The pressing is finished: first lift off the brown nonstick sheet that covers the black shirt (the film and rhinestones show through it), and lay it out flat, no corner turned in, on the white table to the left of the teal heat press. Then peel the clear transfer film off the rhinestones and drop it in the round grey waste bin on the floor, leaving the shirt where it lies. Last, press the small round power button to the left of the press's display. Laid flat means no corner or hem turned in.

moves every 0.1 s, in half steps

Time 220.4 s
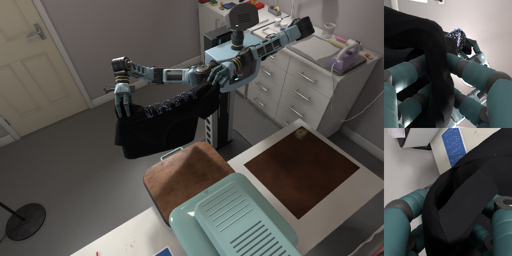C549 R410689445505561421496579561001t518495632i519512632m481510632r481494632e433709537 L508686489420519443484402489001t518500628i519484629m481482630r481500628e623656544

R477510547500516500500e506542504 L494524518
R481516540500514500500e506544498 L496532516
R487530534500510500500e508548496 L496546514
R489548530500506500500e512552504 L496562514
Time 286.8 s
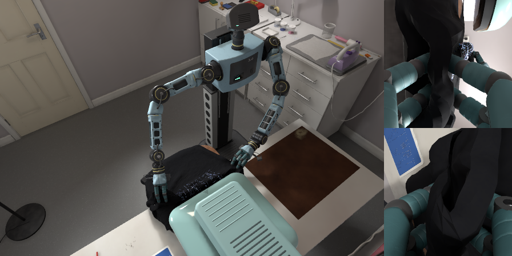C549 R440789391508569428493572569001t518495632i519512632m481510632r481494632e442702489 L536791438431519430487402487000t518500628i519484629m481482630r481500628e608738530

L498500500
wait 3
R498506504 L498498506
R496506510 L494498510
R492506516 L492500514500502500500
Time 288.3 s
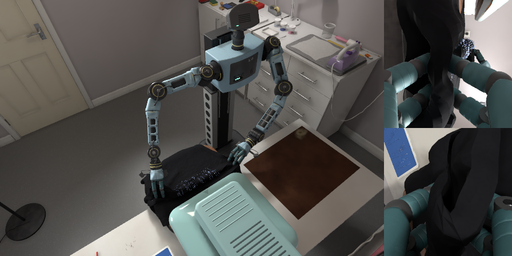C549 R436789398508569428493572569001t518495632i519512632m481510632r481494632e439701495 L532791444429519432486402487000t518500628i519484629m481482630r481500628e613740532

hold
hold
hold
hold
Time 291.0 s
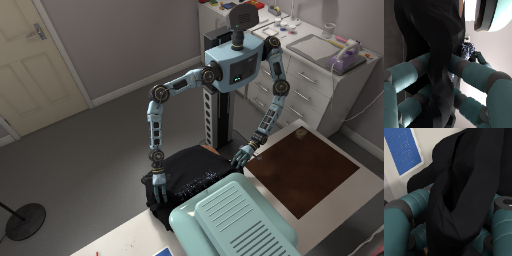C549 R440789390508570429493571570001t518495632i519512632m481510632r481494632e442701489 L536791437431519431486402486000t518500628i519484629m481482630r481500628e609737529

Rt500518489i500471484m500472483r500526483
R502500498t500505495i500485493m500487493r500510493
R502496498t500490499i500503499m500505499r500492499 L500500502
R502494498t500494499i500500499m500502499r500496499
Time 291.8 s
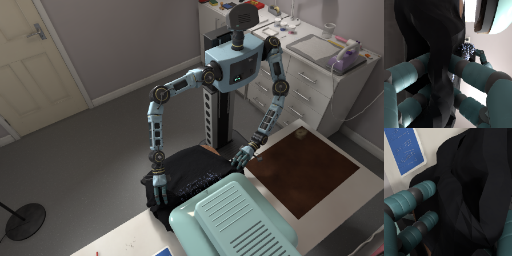C549 R441788389508570429493572569022t518480631i519519631m481519630r481480631e443701487 L537791436431519430486402486000t518500628i519484629m481482630r481500628e608737529

R498492504t500495500i500507500m500513500r500494500
R498494506t500494500i500507500m500514500r500494500
R496494508m500513500
R496494508t500495500i500507500m500514500r500495500
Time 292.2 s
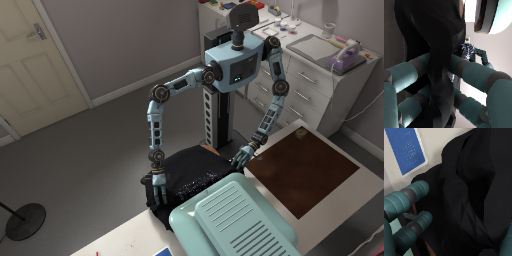C549 R440787389508570429493572569034t518474631i519525631m481527629r481475631e443700488 L537791437431519430486402486000t518500628i519484629m481482630r481500628e608737529

R496494508i500506500m500513501r500496500
R496494508t500495500i500509500m500514501r500495500
R496494510m500513501r500496500
Rt500495500i500509500m500514501r500495500
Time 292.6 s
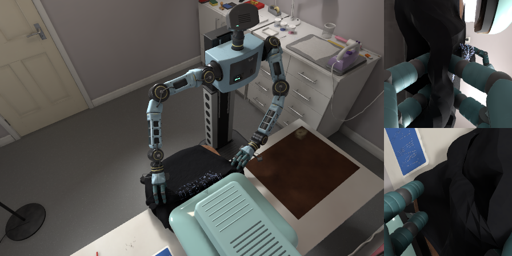C549 R439785390508570429493572569047t518469631i519532631m481533630r481470631e442699489 L537791437431519430486402486000t518500628i519484629m481482630r481500628e608737529

R496496508i500508500m500514501r500496500
R496496508
Rm500511501
hold
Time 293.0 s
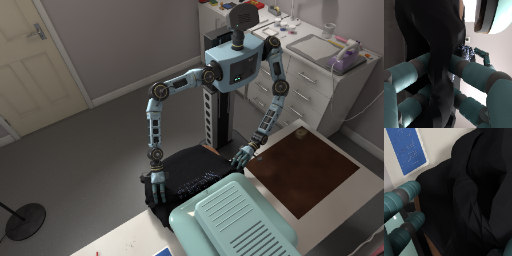C549 R439785391508570429493572569054t518466631i519536631m481536630r481467631e442698489 L537791437431519430486402486000t518500628i519484629m481482630r481500628e608737529

Ri500503501m500509501
Ri500502501
Ri500501501m500508501
Rm500507501
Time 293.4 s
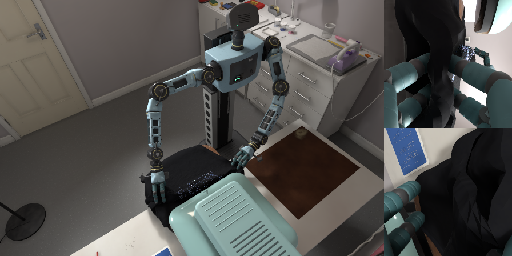C549 R439784391508570429493572569054t518466631i519537631m481536631r481466631e442698489 L537791437431519430486402486000t518500628i519484629m481482630r481500628e608737529

Ri500500501
Ri500499500m500507501
Rm500507500 L500496504
Rm500506500
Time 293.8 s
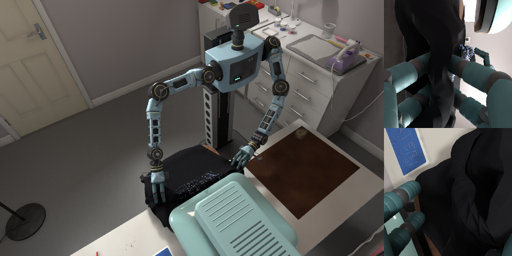C549 R439785391508570429493571570053t518466631i519535632m481536632r481466631e442698489 L537791437431519430486402486000t518500628i519484629m481482630r481500628e608737529

hold
hold
Rm500506500
R500500504i500500499
R496502514498502502500m500505500
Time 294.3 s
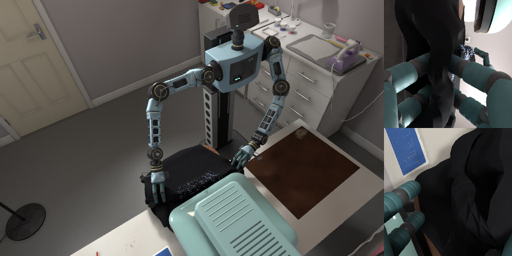C549 R439785391508570429493571570052t518466631i519535631m481535631r481466631e442698490 L537791437431519430486402486000t518500628i519484629m481482630r481500628e609737529

R489502528498504502500
R487504540498508502500
R485504546500508502500i500500501
R485504546500510502500
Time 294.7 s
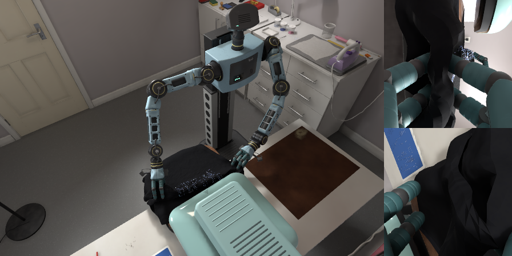C549 R437785396505569428495572569052t518466631i519534631m481534631r481466631e440697494 L537791437431519430486402486000t518500628i519484629m481482630r481500628e609737529

R487504546500510500500
R487504546500510500500
R487502548500510500500i500501500
R487502548500508500500
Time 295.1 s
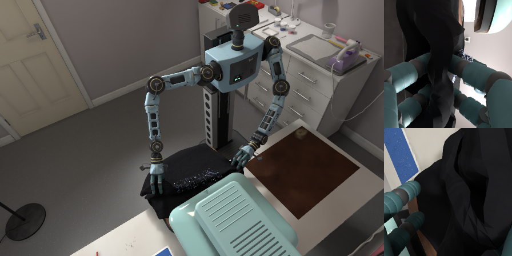C549 R435785403501569428499572569051t518466631i519533631m481533631r481466631e437695499 L537791437431519430486402486000t518500628i519484629m481482630r481500628e609737529

R489502546500508500500
R493502532
Ri500502500
R500502508m500508501
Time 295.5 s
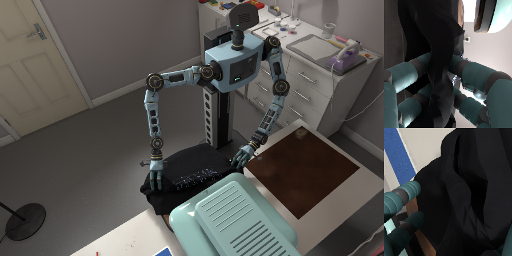C549 R433785408498569428502572569050t518466631i519533631m481533631r481466631e436694504 L537790437431519430486402486000t518500628i519484629m481482630r481500628e609737529

Ri500503500
hold
R500500504m500509500
Ri500504500
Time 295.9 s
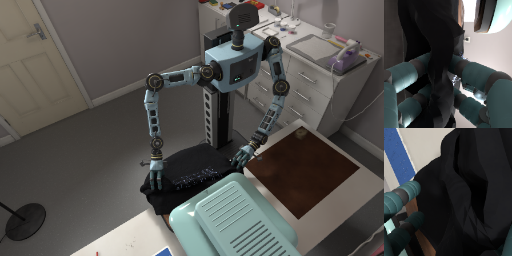C549 R433785409498569428502572569051t518466631i519533631m481533631r481466631e436694504 L537791437431519430486402486000t518500628i519484629m481482630r481500628e608737529

Rm500510500
hold
hold
hold
hold
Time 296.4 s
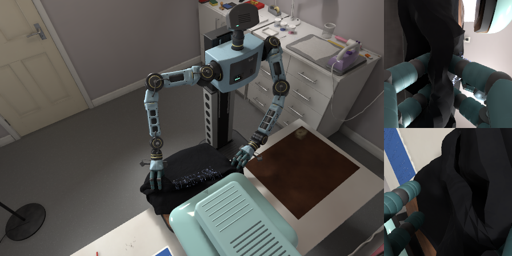C549 R433785409498569428502572569052t518466631i519534631m481534631r481466631e436694504 L537791437431519430486402486000t518500628i519484629m481482630r481500628e609737529

hold
hold
Rm500510500
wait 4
Ri500503500
hold
R500502502502500502500
R500500500508498508500m500510501
R502500496514494512500
R504500494522490517500
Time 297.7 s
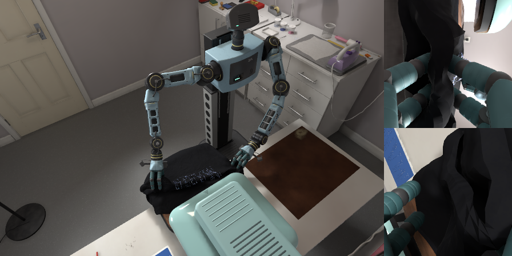C549 R433785408497572430499570572053t518466631i519535631m481535631r481466631e437691501 L537790437431519430486402486000t518500628i519484629m481482630r481500628e608737529

R506502492526488521500i500501500
R508504492527488523500i500498500m500508500
R512506492529486523500m500507500
R514506490531486525500
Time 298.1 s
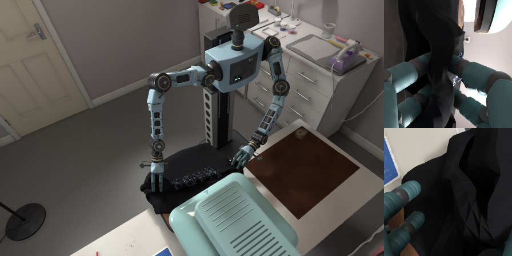C549 R433785407493580440488559580053t518466631i519536631m481536632r481466631e448681487 L537791437431519430486402486000t518500628i519484629m481482630r481500628e608737529

R516508490533484525500m500506500
R518510490533484525500m500505500e626490401
R518512492533484525500m500504500e628506409
R518512492533484525500m500503500e628522419
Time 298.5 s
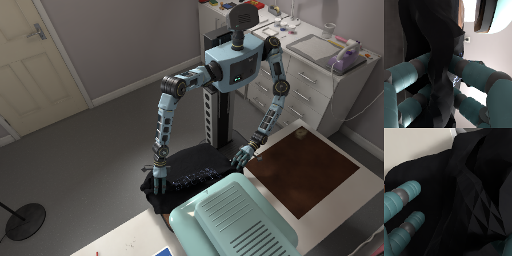C549 R435786405484589457472537588052t518466631i519535631m481537631r481466631e468677471 L537791437431519430486402486000t518500628i519484629m481482630r481500628e609737529

R516512492533484525500e618534435
R514514494533484525500m500503500e601544448
R512512496533484525500m500502500e585548460
R510512496529486523500e567546472
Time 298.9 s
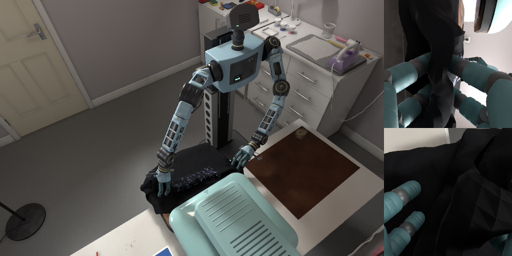C549 R438788404474593473460515590052t518466631i519535631m481536631r481466631e486683462 L537791437431519430486402486000t518500628i519484629m481482630r481500628e609737529

R508510498526488521500e540538481
R504506500518492514500m500502501e518522492
R500504502
Rm500501501
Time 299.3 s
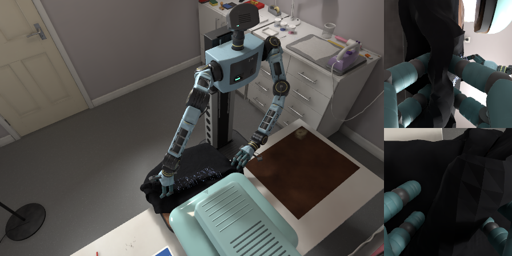C549 R439789404467593484454499589052t518466631i519535631m481536631r481466631e491687459 L537791437431519430486402486000t518500628i519484629m481482630r481500628e608737529

Rm500501501
hold
Rm500501501
hold
Rm500500501
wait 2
R498504502496502500500
R498506502494502500500t500497500i500502500m500503500r500497500e490500502
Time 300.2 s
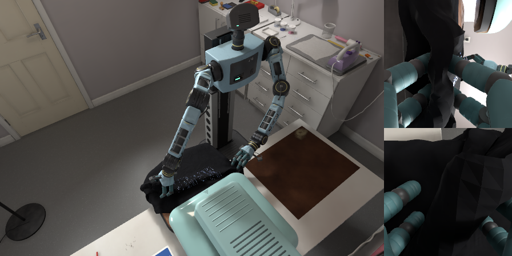C549 R439789404466593484454499589052t518466631i519534631m481535631r481466631e491687459 L537790437431519430486402486000t518500628i519484629m481482630r481500628e608737529

R500506500e488504500
R502506496t500496500i500504500m500506500r500494500e488502502
R502506492t500497500r500494500e490508500
R502506490t500495500i500505500m500508501r500491500e492508500
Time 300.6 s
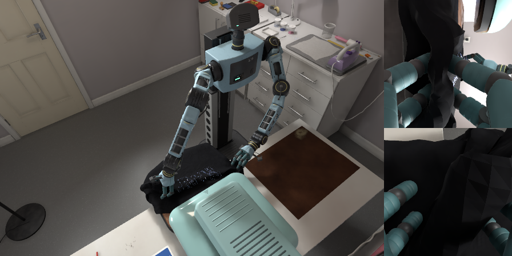C549 R439789404466593483454499589058t518463631i519537631m481537631r481464631e490687460 L537790437431519430486402486000t518500628i519484629m481482630r481500628e608737529

R504504490i500504500m500507501r500491500e494508500
R504504490t500495500i500506500m500509501r500488500e494506500
R502504488i500504500r500488500e492508500
R502504488t500495500i500505500m500509500r500485499e490508500
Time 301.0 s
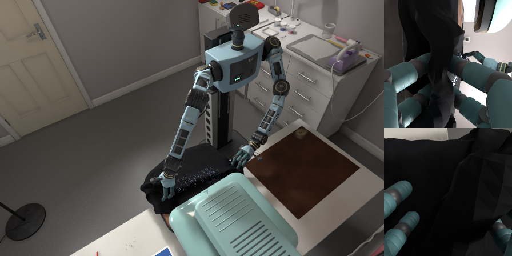C549 R440789402466593483454499589068t518457631i519542631m481544631r481460631e489688460 L537790437431519430486402486000t518500628i519484629m481482630r481500628e608737529

R502504488t500497500r500484499e490508500
R504504488t500495500i500505500m500509500r500481498e490508500
R502504488r500481498e488506502
R502502490t500495500i500506500m500508499r500484497e488506502
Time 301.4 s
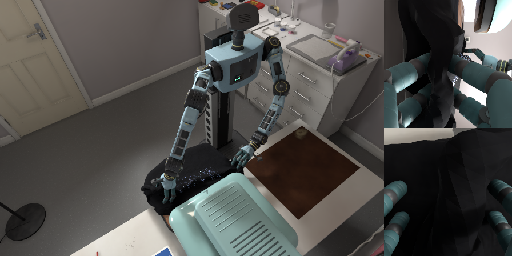C549 R442790399466593483454499589079t518452631i519547631m481553631r481446630e488689460 L537791437431519430486402486000t518500628i519484629m481482630r481500628e609737529

R502502490i500504500m500505500e488506502
R502502492t500495500i500505500m500505500r500492499e488506502
R504500492t500497500i500504500r500496500e488504502
R502500490t500495500i500505500m500503500r500497500e482508502
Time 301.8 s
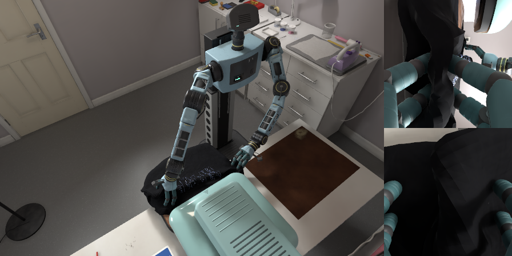C549 R443790398466593483454499589089t518447631i519552631m481560630r481436629e487689460 L537790437431519430486402486000t518500628i519484629m481482630r481500628e609737529

R504500490t500497500r500500501e486506502
R502500490t500495500i500505500m500502501r500499501e484508502
R504500490m500499502r500500501e484508502
R502500490t500495500i500505500m500500502r500498501e484508504
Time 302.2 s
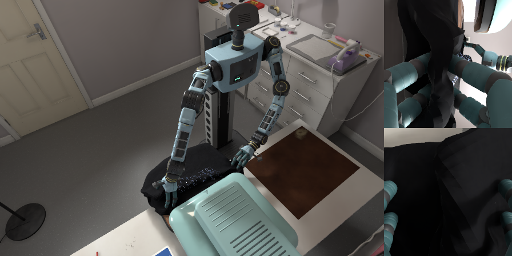C549 R443790396466593483454500589098t518442631i519557631m481565629r481436630e485690460 L537790437431519430486402486000t518500628i519484629m481482630r481500628e609737529

R504500488m500498502e482510504
R504500488t500496500i500505500m500499502r500495500e480510504
R502502488m500497502e478514503
R502502488t500496500i500505500m500499502r500493499e474516503
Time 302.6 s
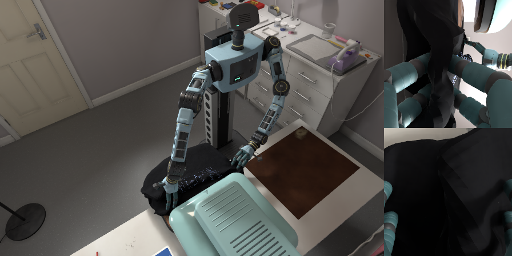C549 R445790394467593483454500589109t518437631i519563631m481568630r481436632e482691461 L537790437431519430486402486000t518500628i519484629m481482630r481500628e609737529

R502502488e474516505
R502502488m500497502r500494498e474516505
R500500492e482512504
Rm500494502
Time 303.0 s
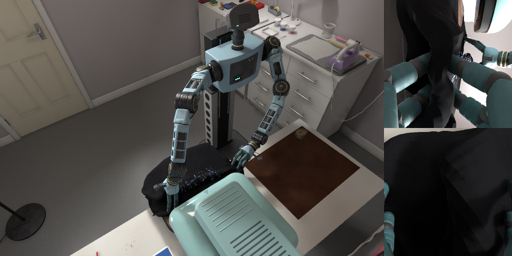C549 R446790393467593483454500589112t518434631i519566631m481570630r481432631e478693462 L537790437431519430486402486000t518500628i519484629m481482630r481500628e609737529

Rr500498499
Rm500493503r500499499
Rm500492503r500500499
Rm500492503r500501499
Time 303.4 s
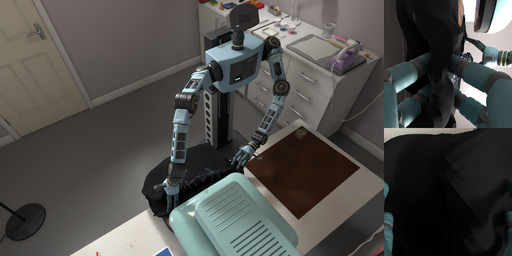C549 R446790392466593483454500589112t518434631i519566631m481569630r481431630e477693462 L537790437431519430486402486000t518500628i519484629m481482630r481500628e609737529

Rm500491503r500501500
Rm500491503r500502500
Rm500491503
Rm500491503r500502501
Rr500502501
Rm500491503
hold
Rr500503502
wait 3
Rr500503501
hold
Rm500491503r500504501
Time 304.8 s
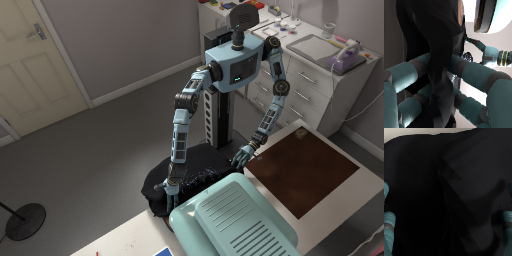C549 R446790392466593483454500589112t518434631i519566631m481566631r481433631e477693462 L537790437431519430486402486000t518500628i519484629m481482630r481500628e609737529

R496500502494500498500
R496494502488500496500
R494492506482500492500t500503501i500496502m500493503r500505502
R494490508478500491500t500509503i500486504m500485504r500513504
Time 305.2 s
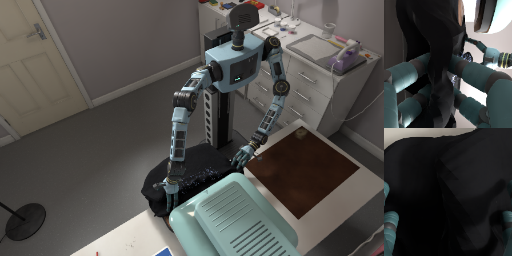C549 R446789392469593478454505589112t518436632i519564632m481566631r481437632e476690463 L537791437431519430486402486000t518500628i519484629m481482630r481500628e609737529

R494492510480500492500t500518504i500473505m500472506r500525505
R494494510484500494500t500525504i500460503m500458504r500538503
R494498508488500494500t500496497i500507496m500500498r500492496
R494504506t500490496i500516495m500506497r500484495
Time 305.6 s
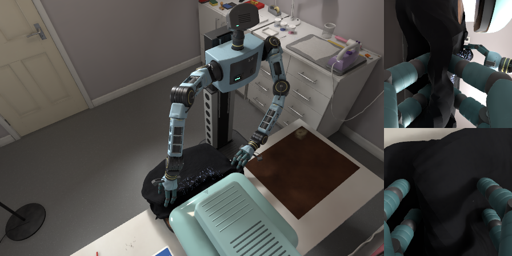C549 R445787394472592472454513588078t518449634i519543636m481548635r481456636e474686465 L537790437431519430486402486000t518500628i519484629m481482630r481500628e609737529

R494506506t500490496i500519495m500510496r500481495
R492504508t500501500i500501499m500500499r500499499
R492504510t500501499i500501498m500502498r500498498
R492504510t500503500i500499499m500501499r500501499 L500498504
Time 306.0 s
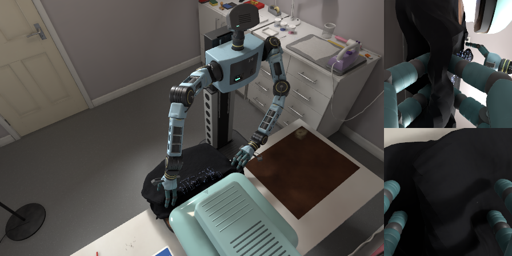C549 R445787395472592472455513588093t518445632i519554632m481551632r481446632e473685465 L537790437431519430486402486000t518500628i519484629m481482630r481500628e609737529

R492504510t500502499i500499499m500500499
R494504510t500504499i500497499r500503499
R494504510t500504500i500496500m500499500r500503500
R494504510t500504500i500496500r500504500
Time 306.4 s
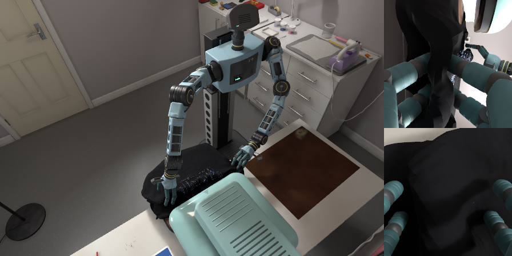C549 R444788396472592472455514588086t518449631i519551631m481547631r481448631e473684466 L537791437431519430486402486000t518500628i519484629m481482630r481500628e609737529

R492504510t500505500i500495500m500499500r500504500
Rr500504500
R494504508498500500500t500505500i500495500m500499500r500504500
R494504508500500502500i500496500r500504500
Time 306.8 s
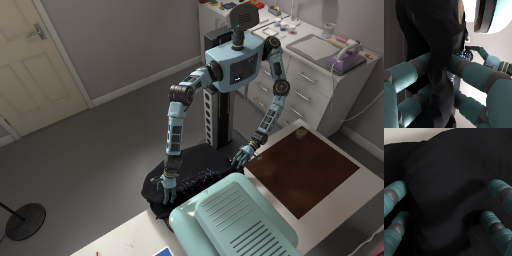C549 R443788397472592472455514588077t518454631i519547631m481543631r481452631e473684466 L537791437431519430486402486000t518500628i519484629m481482630r481500628e609738529

R494506508502500502500t500505500i500495500m500498500r500504500
R494506508504500504500i500495500r500504500
R494508506508500504500r500504500
R496508502512500508500t500502500m500497500r500502500
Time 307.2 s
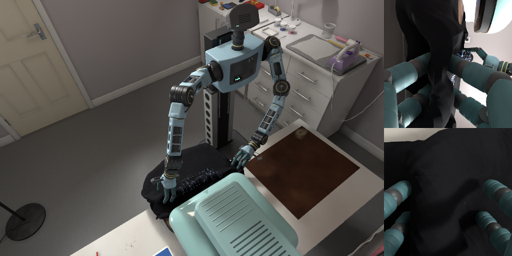C549 R443789398470592476454508589067t518458631i519541631m481538630r481456631e473685465 L537791437431519430486402486000t518500628i519484629m481482630r481500628e609737529

R498510500516500508500t500510499i500485499m500485499r500514499
R498510500516500508500t500517498i500476496m500477496r500523497
R498510500512500506500t500512499i500483498m500482498r500517498
Rt500508500m500487499
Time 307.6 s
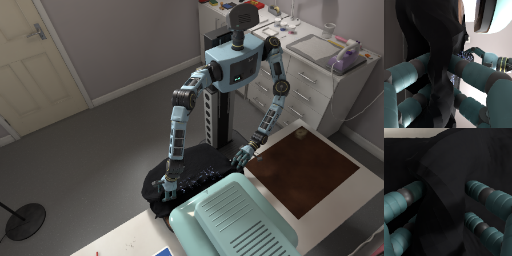C549 R443790397466593484454498589034t518473630i519523629m481521628r481473629e475689463 L537790437431519430486402486000t518500628i519484629m481482630r481500628e609737529

Rt500505500i500497500r500505500
Ri500500501m500498501r500502501
Rt500502500i500501501r500501501
Rm500500501
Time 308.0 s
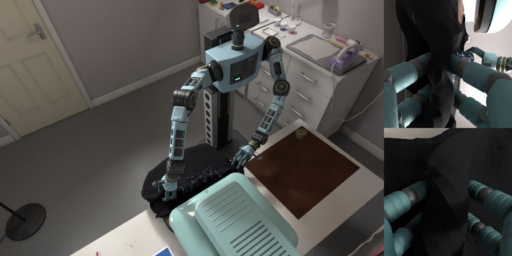C549 R443790397466593484454498589030t518476630i519523630m481519629r481474629e476689463 L537790437431519430486402486000t518500628i519484629m481482630r481500628e609737529

R496506502t500500501i500501501r500500501
Ri500502501m500501502r500499502
hold
R496506502r500499501
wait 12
R498506500500500502500t500496501i500504501m500505502r500495502
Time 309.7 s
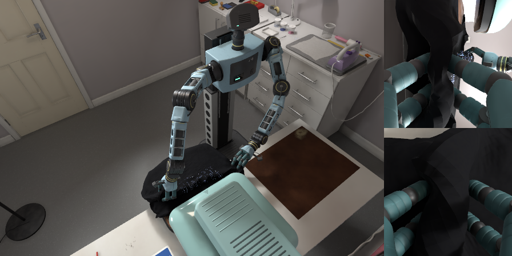C549 R443790397466593485454498589032t518476631i519524631m481519630r481474630e476690463 L537790437431519430486402486000t518500628i519484629m481482630r481500628e609737529

R498506500502500504500t500481504i500519504m500521505r500481504
R500506498t500466502i500535502m500538503r500467503
Rt500465499i500537499m500543500r500463501
R498510496t500475497m500540495r500462497
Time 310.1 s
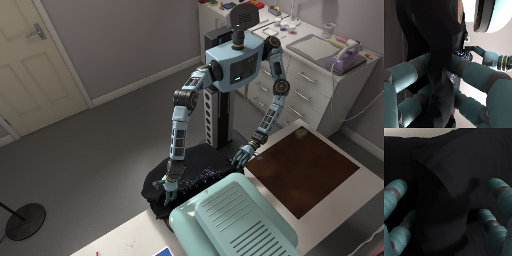C549 R444789397465593485454497589091t518446634i519553634m481548635r481459634e476690463 L537790437431519430486402487000t518500628i519484629m481482630r481500628e609737529

Rt500488497m500525494r500464492
R498512494m500508497r500472490
Rm500499500r500484492
R500500498500500502500 L500498502
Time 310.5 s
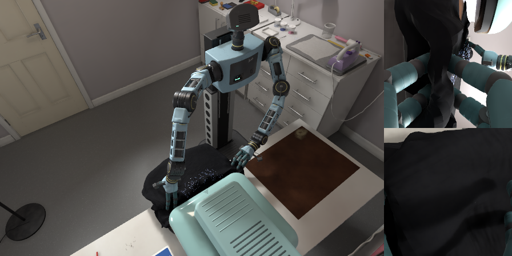C549 R444790396465593485454497589112t518434631i519565632m481570629r481421625e477691462 L537791437431520430486402486000t518500628i519484629m481482630r481500628e609738529

Rm500496502r500501501
R500496498m500495502r500505503
R500496498m500494502r500508504
R502498498m500494502r500509505
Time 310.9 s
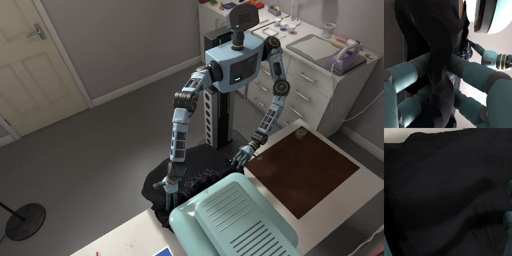C549 R444790395465592485454497589112t518434631i519566631m481568630r481422626e477691462 L537791437431519430486402486000t518500628i519484629m481482630r481500628e609737529

R502498498m500495502r500511505
Rr500512505
R500500498r500513505
R500500498r500513505
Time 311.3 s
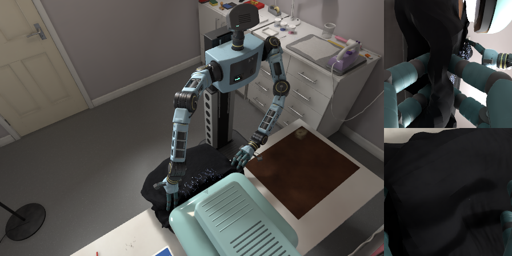C549 R445790395465593485454498589112t518434631i519566631m481566631r481428628e477691462 L537790437431519430486402486000t518500628i519484629m481482630r481500628e609737529

Rr500513505
R498500500r500513505
R498500500r500513505
R498500500500500502500r500513505
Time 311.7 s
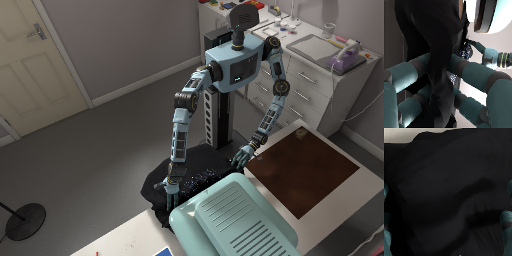C549 R445790394466593484454498589112t518434631i519566631m481565631r481432630e477691462 L537791437431519430486402486000t518500628i519484629m481482630r481500628e609737529

R498502500
R498502500r500512505
R498502500r500511504
R498502498
